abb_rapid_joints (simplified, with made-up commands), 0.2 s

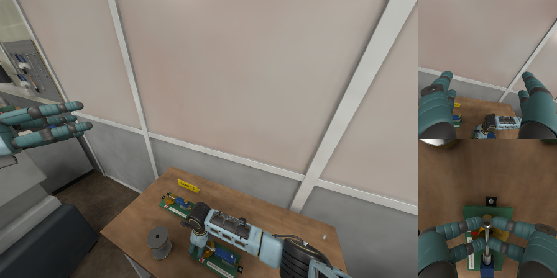R joints 42 6 -70 72 41 -85 86, 435 11 35, 0 0 -100, 90 -44 0, 11, tips 19 -14 108, 19 13 108, -19 8 108, -19 -9 108. L joints 31 40 31 132 -90 82 -67, 428 259 620, 74 -67 -7, -59 -70 41, 112, tips 19 66 131, 19 -66 131, -19 -66 131, -19 66 131. Torso joints 749. Base. Camera 144 -3 736, 86 -5 -50, -6 -100 0
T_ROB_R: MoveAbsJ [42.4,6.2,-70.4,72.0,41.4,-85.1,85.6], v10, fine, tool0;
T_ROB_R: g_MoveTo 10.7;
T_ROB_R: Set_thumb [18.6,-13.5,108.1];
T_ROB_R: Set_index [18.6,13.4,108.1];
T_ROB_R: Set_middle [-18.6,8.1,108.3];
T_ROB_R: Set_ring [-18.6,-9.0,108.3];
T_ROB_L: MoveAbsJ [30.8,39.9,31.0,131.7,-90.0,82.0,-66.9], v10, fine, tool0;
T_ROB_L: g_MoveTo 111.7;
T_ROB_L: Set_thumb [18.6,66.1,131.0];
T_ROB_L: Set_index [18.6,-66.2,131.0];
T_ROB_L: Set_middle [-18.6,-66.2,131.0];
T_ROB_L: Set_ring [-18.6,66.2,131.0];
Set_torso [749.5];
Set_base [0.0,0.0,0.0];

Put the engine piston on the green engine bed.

T_ROB_R: MoveAbsJ [41.7,7.9,-70.4,74.1,41.3,-85.3,85.8], v50, fine, tool0;
T_ROB_R: g_MoveTo 0.0;
T_ROB_R: Set_thumb [18.6,-10.5,106.8];
T_ROB_R: Set_index [18.6,7.9,104.9];
T_ROB_R: Set_middle [-18.6,4.0,105.3];
T_ROB_R: Set_ring [-18.6,-4.9,105.2];
